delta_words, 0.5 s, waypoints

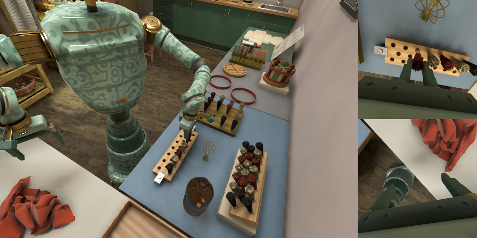R -446 503 315, 1 100 0, -82 0 -58, 110. L 79 586 469, 1 100 0, -48 0 -88, 24. Base. Camera 710, 5 72 69, 100 -6 0

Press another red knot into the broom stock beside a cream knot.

R right 0 L down 10 away 1 close 24 B500500500
